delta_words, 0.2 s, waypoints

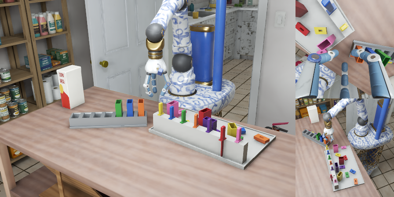R 18 489 1251, -1 100 -2, -94 0 34, 38, tips 0 -27 147, 24 14 147, -23 13 147. Base. Camera 1611, -1 38 92, 100 4 0

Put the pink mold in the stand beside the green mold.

R right 49 down 5 near 10 tipaway 1 ccw 3 open 1t500500500i501500500m501500500 B500499500
